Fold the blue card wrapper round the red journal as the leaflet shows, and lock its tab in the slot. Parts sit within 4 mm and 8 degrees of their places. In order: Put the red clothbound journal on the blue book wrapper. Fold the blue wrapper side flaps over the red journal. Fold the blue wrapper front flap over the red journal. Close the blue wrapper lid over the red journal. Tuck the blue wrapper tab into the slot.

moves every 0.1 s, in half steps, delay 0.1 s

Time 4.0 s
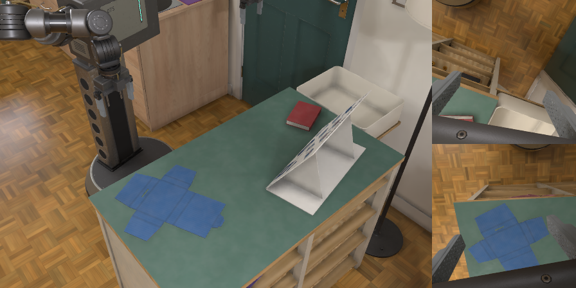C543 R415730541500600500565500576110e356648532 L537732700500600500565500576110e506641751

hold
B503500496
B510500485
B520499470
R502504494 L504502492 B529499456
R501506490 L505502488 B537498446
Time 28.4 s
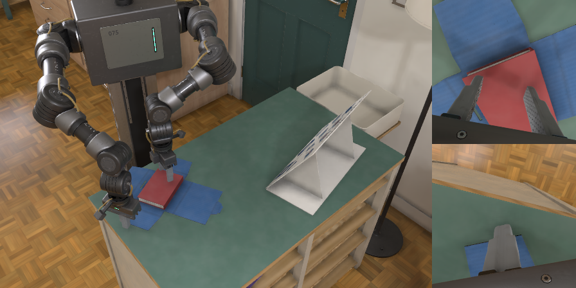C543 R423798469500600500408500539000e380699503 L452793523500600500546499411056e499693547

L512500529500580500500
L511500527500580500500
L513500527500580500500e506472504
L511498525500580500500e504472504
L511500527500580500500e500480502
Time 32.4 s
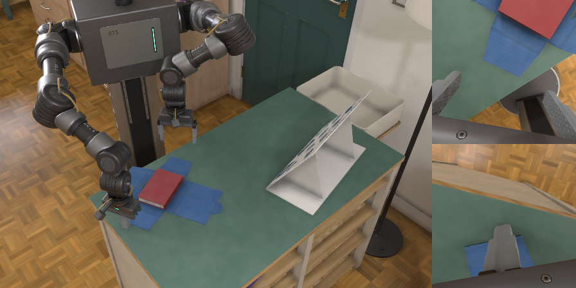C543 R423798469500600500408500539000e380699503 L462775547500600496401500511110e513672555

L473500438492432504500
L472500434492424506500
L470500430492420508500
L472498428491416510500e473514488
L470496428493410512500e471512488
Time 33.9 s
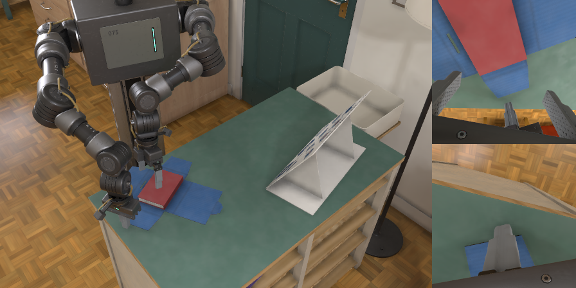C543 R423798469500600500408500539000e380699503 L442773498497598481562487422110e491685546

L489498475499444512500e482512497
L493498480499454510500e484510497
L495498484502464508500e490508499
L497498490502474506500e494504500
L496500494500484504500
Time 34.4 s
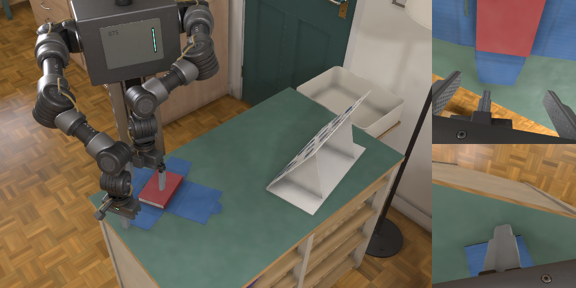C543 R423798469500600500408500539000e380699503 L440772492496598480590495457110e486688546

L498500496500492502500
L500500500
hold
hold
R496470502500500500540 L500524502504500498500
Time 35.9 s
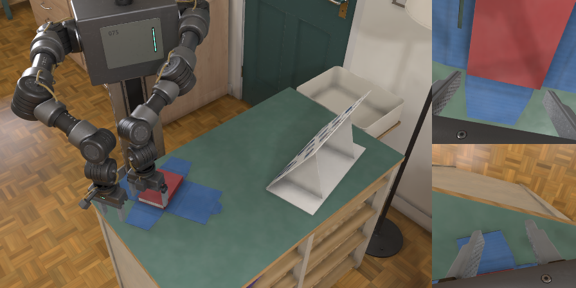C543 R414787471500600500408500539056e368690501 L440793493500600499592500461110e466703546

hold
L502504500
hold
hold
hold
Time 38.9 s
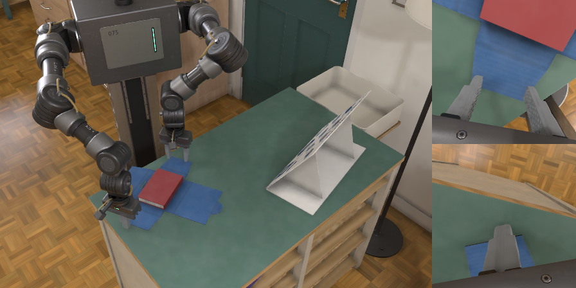C543 R423799469500600500408500539000e380700503 L462795546499600500405499530057e507684550

L521518557500512500500e534536508
L514512535e528536508
L505504512e508512502
Le500502500
hold
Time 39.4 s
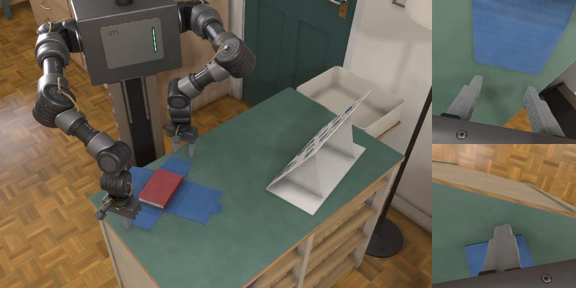C543 R423798469500600500408500539000e380699503 L466798556499600500408499539057e514691552

hold
hold
R502512504 L500514494
R504524506 L499526490498500498500
R504526508 L496524492
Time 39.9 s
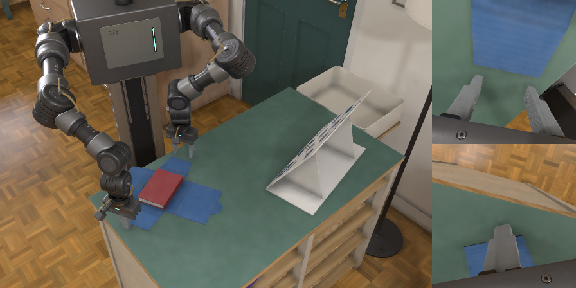C543 R423799470500600500408500539000e380700503 L466799555499600500408499539057e514691552

R504516506 L496514492
R504506508 L496508492
R505504512 L495506490
R505502512 L493504486500498500500
R504500508 L491502483
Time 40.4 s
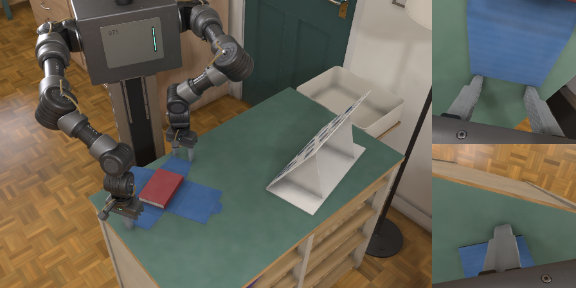C543 R425802472500600499408500539000e381702503 L465802554500600501408500540056e512694551

R506498508 L493500484
R508494508 L493496486
R507490510 L493490488
R507486512 L493486488
R507484512508498496500 L493480488492500504500
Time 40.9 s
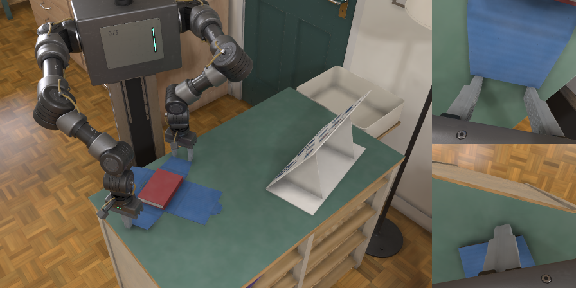C543 R424801472499600498408500539000e380701503 L465801553501600502408500539057e512694551

R509480515512498495500 L493476486486500505500
R507476514518500493500 L493472486479500509500
R503470510525500489500 L497470490475500511500
R507466516531500488500 L495466484469500512500
R509460523535500486500 L491462477467500514500
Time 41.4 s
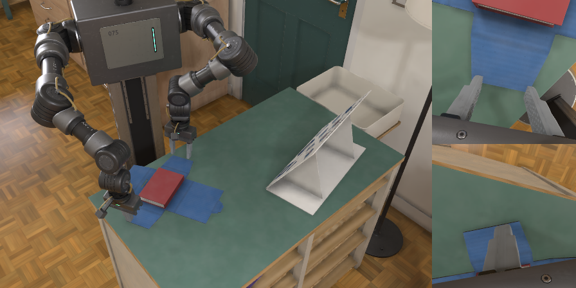C543 R426795475506599513408500539000e379698503 L463795550494599486408500539057e515689552

R512460529535500486500 L488462471465500514500
R514468533533500486500 L486468467467500514500
R514496533523500489500 L486496469477500511500
R511524527510500495500 L489524475490500505500
R505526516504500498500 L493526484
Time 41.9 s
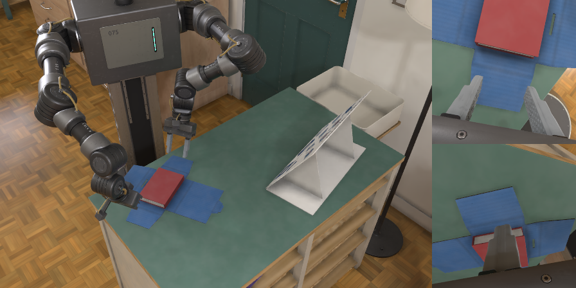C543 R429789483516591538408500539000e381699503 L460789542484591462408500539057e523690556

hold
hold
R500498502
hold
hold
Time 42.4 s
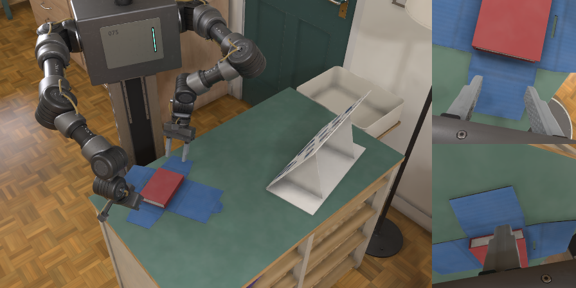C543 R429791484517591539408500539000e381701503 L459791541484591461408500539057e523694556

R493510482486500507500 L509510519514500495500
R486518467471500514500 L520518541529500488500e475476489
R482520459459502518500 L525520553543500480500
R480520457453502519500 L527518556549500477500
R480520459459502516500 L523518551541500482500
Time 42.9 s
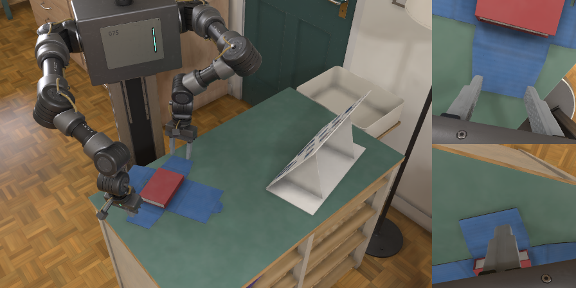C543 R427795477507598517408499540000e380700503 L464795549493598483408500539057e519690554

R486520465471500510500 L520522543527502489500
R493526482486500507500 L513528523512500495500
R500530500 L504530504504500498500
R502526506500500500500 L498524496
R502516506 L496516494
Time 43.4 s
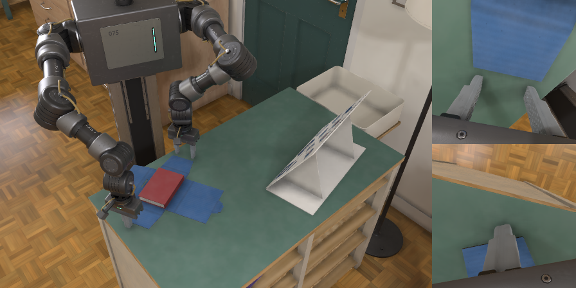C543 R424801472499600500408499540000e380702503 L467802556500600500408500540057e515694552

R502508504 L496508498
hold
L498506498
hold
hold
R504504506 L496506492
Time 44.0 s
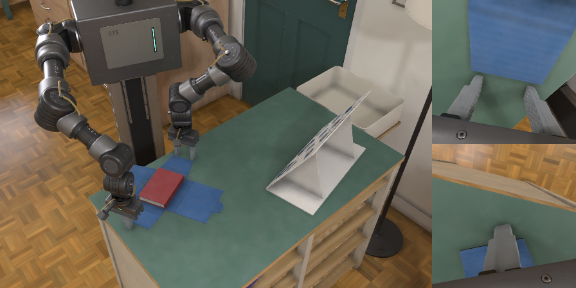C543 R424802472500600500408500540000e380703503 L467802556500600500408500540056e515695552

R505504512 L495506488
R507504514 L491504481
R505502512 L491504481
R505502510 L491504481
hold
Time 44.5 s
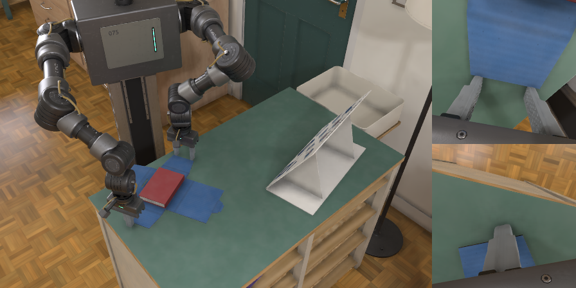C543 R425802474499600499408500540000e380703503 L466802555501600502408500540057e514695552

hold
hold
R507500510 L493500486
R507496510 L493496484
R509490513 L493490486
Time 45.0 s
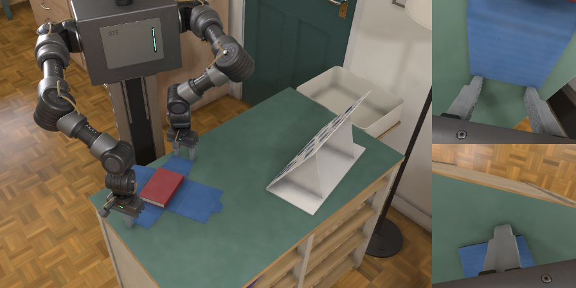C543 R425802474499600498409500540000e380703503 L466802554501600502408500540057e513695551

R509486515 L493484486
R509482517508498496500 L493480486490500503500
R511480517512498495500 L493478484486500505500
R511478517521498491500 L493474484479498509500
R511474519527500487500 L491470481473498513500
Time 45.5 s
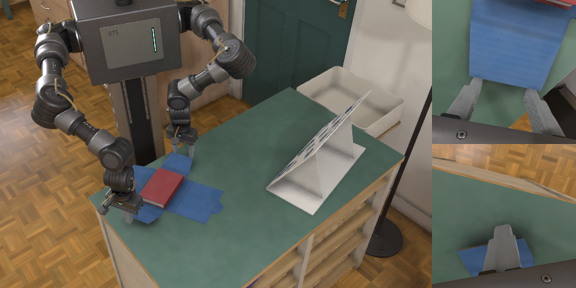C543 R425797475501600502408500540000e379700503 L466798553499600497408500540057e514692552

R511468523533500486500 L489466477467500514500
R511462525535500484500 L489460473465500516500e525482513
R512460529537500484500 L488458469463500516500e529484516
R514466533533500486500 L484466467467500514500e527502514
R514494533523500491500 L486496469477500511500e522528507
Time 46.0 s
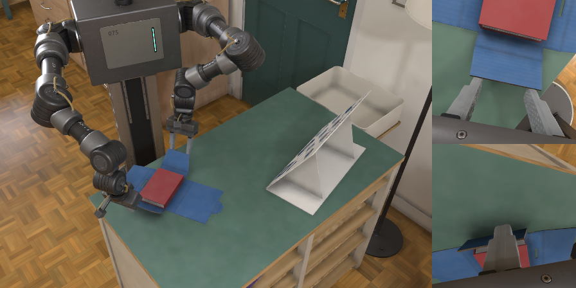C543 R428788481514594532408500540000e379698503 L463788547486594468408500540057e522687556

R513524527512500495500 L489526475490500505500e512542503
R507526516 L495526484496500502500e508536500
Le502512498
hold
hold
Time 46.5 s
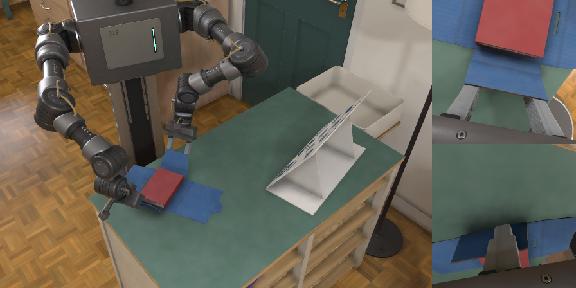C543 R430791486517590539408500540000e380702503 L461791542483591461408500540057e525694557

R500500500
hold
R505496510 L495496488
R512488531 L486488469
R519486551 L477486449
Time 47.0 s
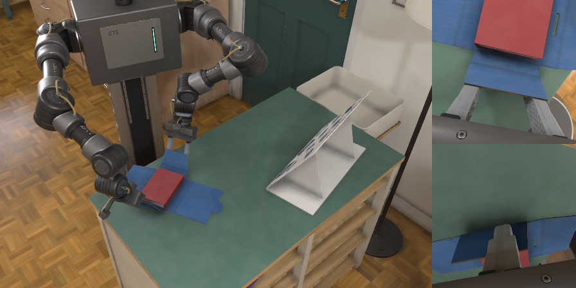C543 R431790487517591539408500540000e379702503 L460791541483591462408500540057e524693556

R525490559 L471490438
R525500557500502492500 L472492434504494504500
R521510549503504478500e436526491 L472492432510482509500
R516514537508506468500 L475496441519466515500
R509512523510506466500 L481502453529450524500
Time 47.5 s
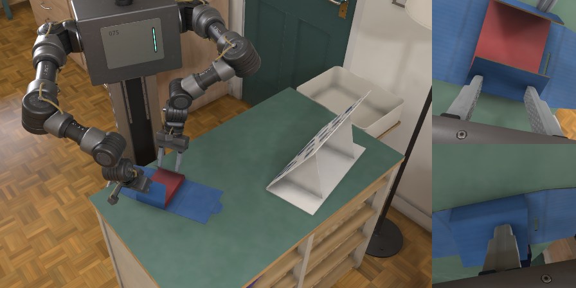C543 R436790500523589539409506541000e369704501 L454788526483592464406496535057e518691554

R503510512508506468500 L492506464537436526500
R502508506506506470500 L502508468543426526500
R500508502503504476500 L504510472547424523500
R498508496501502486500 L508512472549424519500
R498508494500502492500 L509514474549422515500
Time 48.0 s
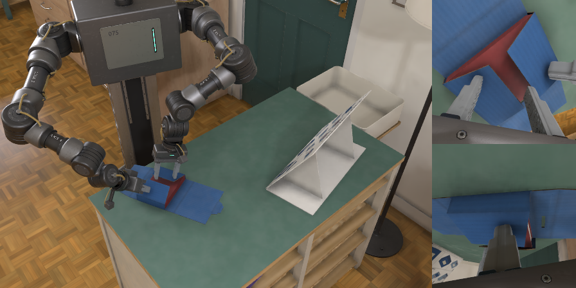C543 R438792503550576542416529547000e352714502 L452790515477596488410474464056e516697553

R498506494 L513514477549422511500e472526490
L515516481548428507500
L515518487544436502500
L510516493532454500500
R500502500 L506512496516478499500
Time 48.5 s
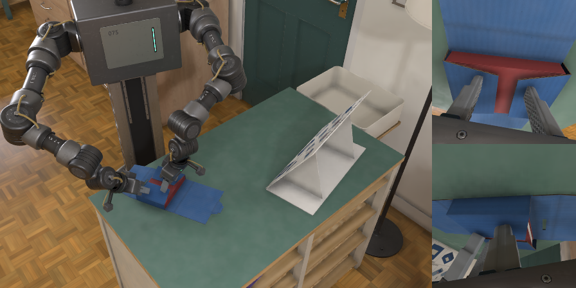C543 R437793503552575542417530548000e350716502 L455794510469594512455497411056e509705550

R498494500 L502508500
R494482500
R484472499
R472464502
R472468504
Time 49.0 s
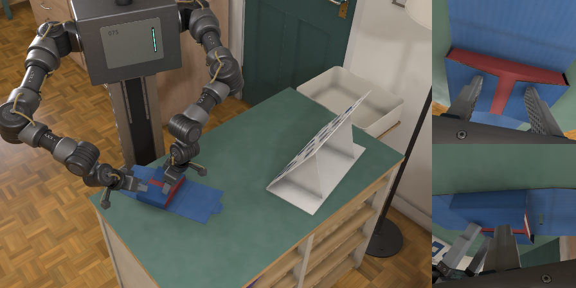C543 R435789503552575541418530548000e348714502 L455794510468594514460500408057e507707550

R486484503
hold
hold
hold
R500500500
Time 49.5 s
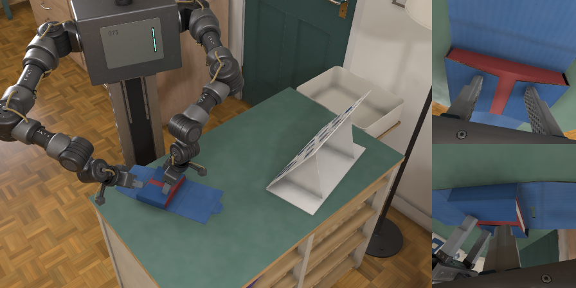C543 R432786503551575541417530548000e343712502 L455794510468594514460500408057e507707550

R498500504500502502540 L502506500500500498505
R483504521503512512540 L502502500
R468508538507524522540 L502498500
R464508544510540537540
R466508540511552547540 L500498500498502500500
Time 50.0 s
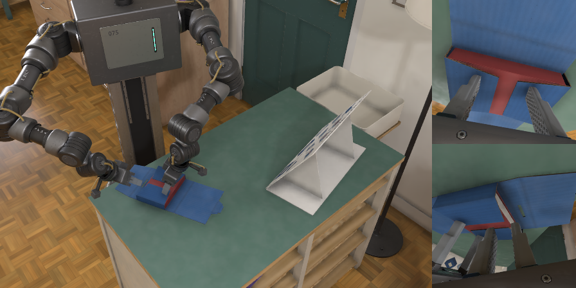C543 R428787509547580538421519559027e339712503 L456794510469594514460501408062e507706550

R468508534509560549540e506486496
R470510532505564546531e514486495
R470510530504566544500e526488493
R470512528502568542500
R473512527498568540500
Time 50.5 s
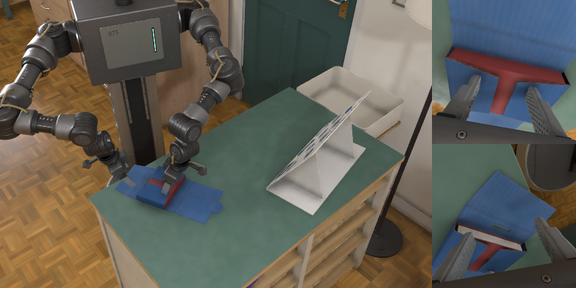C543 R419789517527594521465489593080e341709502 L456794510469594514460500409062e507706550

R472514531494570538500e555482491 L500504502
R470516532490572534500e565466491 L500510502
R468520536488570531500e581450492 L500514502
R468530540489554523500e574468496 L500512500
R470538540491536516500e554504501
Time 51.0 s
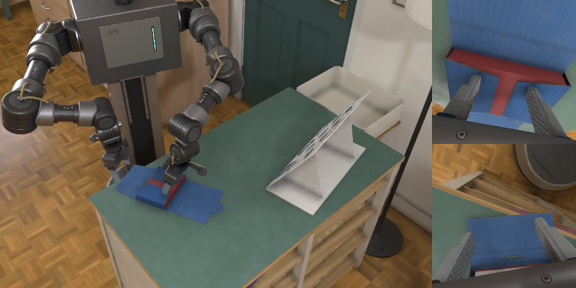C543 R411794526504600503530496595080e356703500 L456794510469594514460500409062e507706550

R483540525494520508500e534526504
R500538506496508504500e526524503
R506528496e518520505
R508518496
R508510494
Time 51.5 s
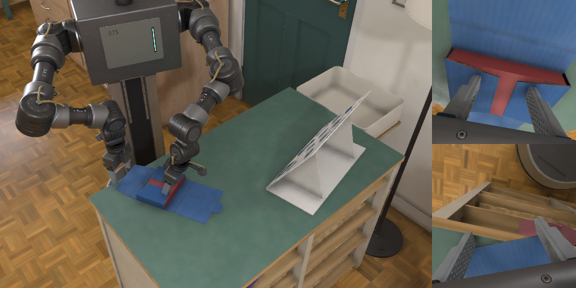C543 R409802531499600498542502591080e365706501 L456794510469594514460500409062e507707550

R512506493
R515504491500498500500
R517502491
R512500493
R510496495
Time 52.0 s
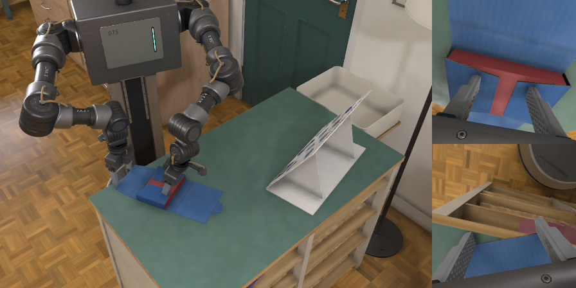C543 R410803530497600497541504591080e368707501 L456794510469594513460500409062e507706550

R510490495500500496500
R510484495
R512478495498500492500
R512476495497500488500
R514472493495500480500
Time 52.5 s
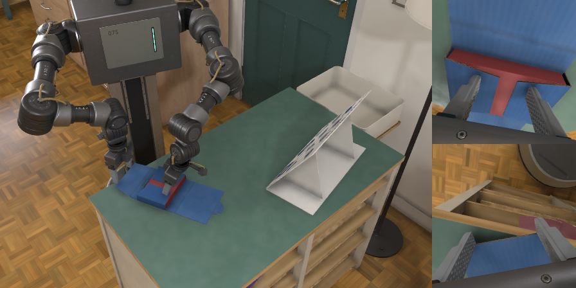C543 R411799530499600496541504591080e367705501 L456795509469594513460500408062e507706550

R519468491491500473500
R525460489488500467500
R533454486488498463500
R539456482488498461500
R539464482488500465500
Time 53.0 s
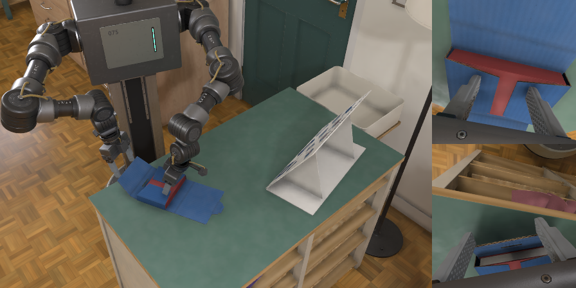C543 R416790528525596488541501591080e355702500 L456795509469594513460500408062e507706550

R531498484491500475500
R527532485495500488500
R523550487
R525548489
R529526486
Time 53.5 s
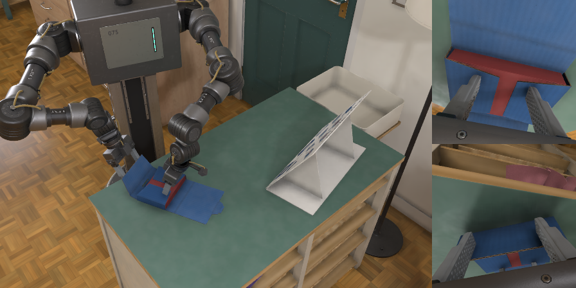C543 R423793524538591483541500591080e348710501 L456795509469594513460500408062e507706550

R537504482
R539490482
R539486482500500498500
R537492482
R533502484
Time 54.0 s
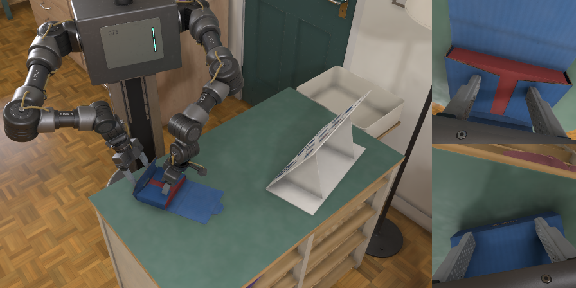C543 R431793520539591483541500591080e353712501 L455794510469594514460500409062e507707550

R525508487
R514514493
R504516496
R498516500 L502510500
L504500500
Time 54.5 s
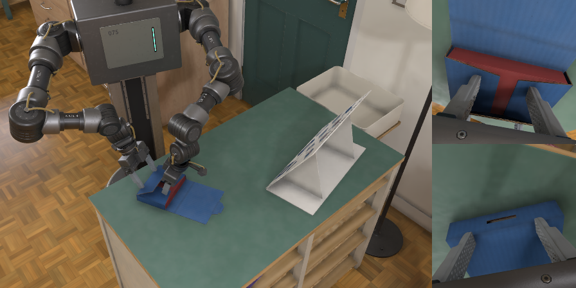C543 R436794518539590482541500591080e357713501 L455794510469594514460500409062e507707550

L508488496
L525476487
L537470482
L527480487
L510494495
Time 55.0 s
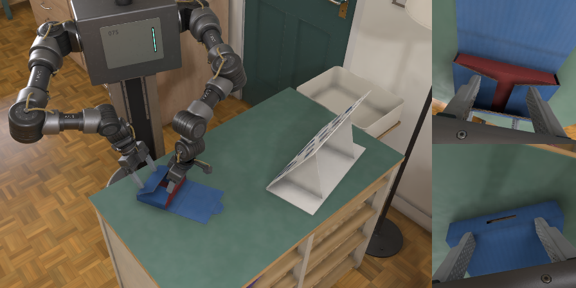C543 R436794518540590482541500591080e357713501 L461790508469594514460500409062e509703550

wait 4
L500502498
hold
L500502498
hold
hold
L525502487500500498518
L551502475498500492500
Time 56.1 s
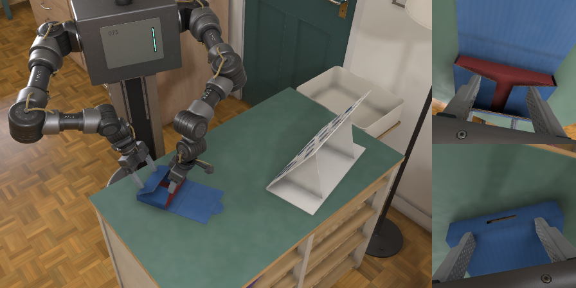C543 R436794518540590482541500591080e357713501 L461789507469594514460500409062e509703550

L574504464493500484500
L584506461489500477500
L586506459487500473500
L588508457488500471500
L588516457489500473500
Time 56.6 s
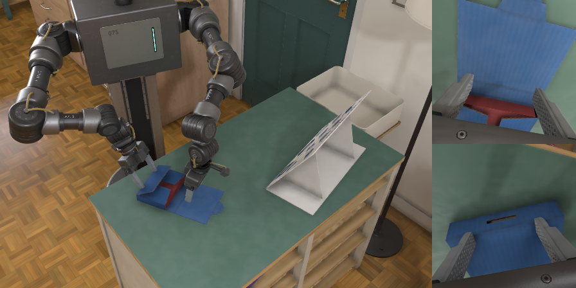C543 R436794518540590482541500591080e357713501 L480790499484598507460500409080e507700549

L586524459489500477500
L570534466493502486500
L551540475
L523540487
L502536498
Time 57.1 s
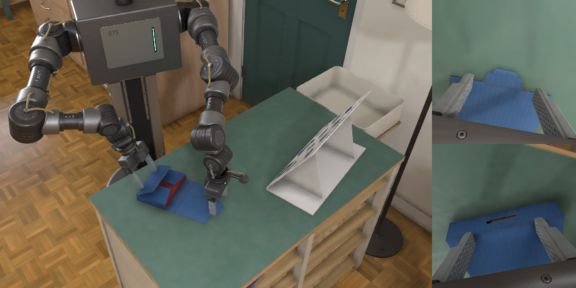C543 R436794518540590482541500591080e357713501 L500797489500600500459500409080e500706548

L494528502
L492518502
L492510504
L488506505
L484506505
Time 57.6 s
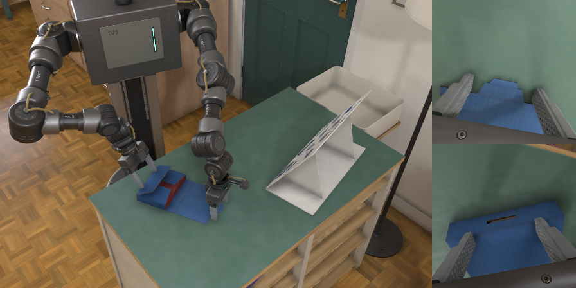C543 R436794518540590482541500591080e357713501 L500802489500600500459500409079e498710548

R496512500 L486506505
L488502505
L490498505
L490492503
L488486503502500502500
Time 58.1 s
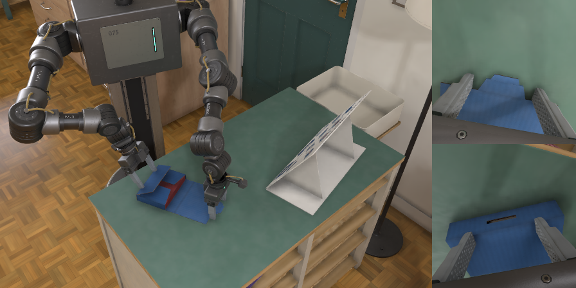C543 R436794518540590482541500591080e356713501 L499802490501600499459500409080e500709548

L488480503
L488478503
L486472505
L484464505
L480456507
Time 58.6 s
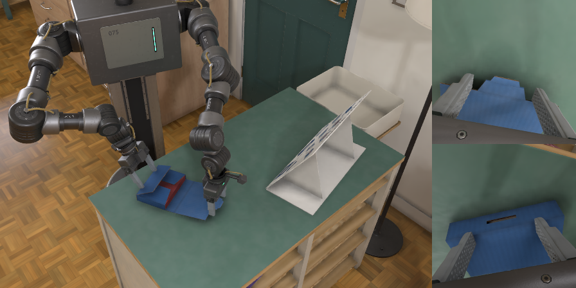C543 R436794518540590482541500591080e356713501 L498796490501600499459500409080e502704548

L473450511
L465442514504500508500
L457440518507500514500
L451442521509500519500e510460507
L445444523511500523500e512464505
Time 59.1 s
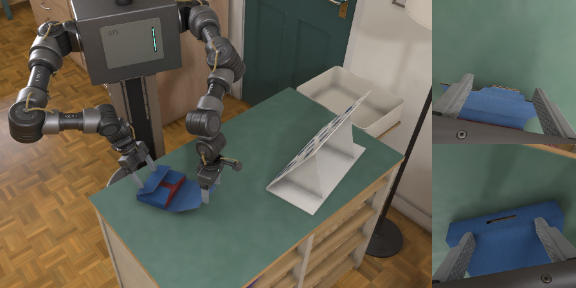C543 R436794518540590482541500591080e356713501 L492782493497600501459500409080e506694549

L441456525511500525500e508476506
L439470525511500525500e510486505
L440488527509500519500e510488505
L445500523505500510500e504494502
L449524523506502508500e504520496
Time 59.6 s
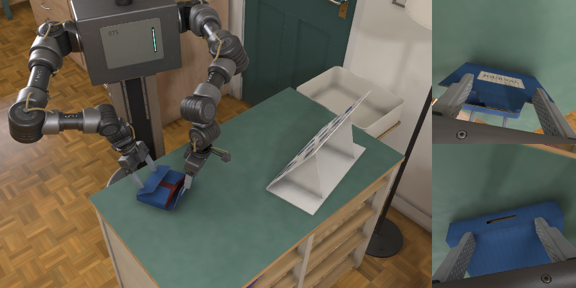C543 R436794518540590482541500591080e356713501 L476772500478597510459500409080e509687550

L457538518505500512500
L471552512505500514500
L484560507505500512500
L498564500505500510500
L508564494
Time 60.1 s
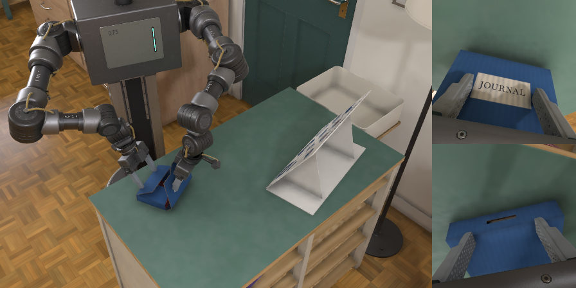C543 R436794518540590482541500591080e356713501 L467781504470594514459500409080e509696550

L517562491496500494500
L519558489493500484500
L519548491491500479500
L517536491489500477500
L510528493489502477500
